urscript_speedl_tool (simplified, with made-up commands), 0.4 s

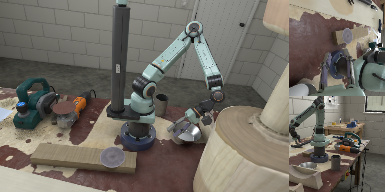R 166 459 493, -67 72 -21, -72 -69 -6, 30. Camera 643, 6 54 84, 99 -11 0

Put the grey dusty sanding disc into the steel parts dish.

speedl(in_tool([0.079, 0.057, 0.103, -0.21, -0.12, 0.09]), a=5)
rq_move(172)
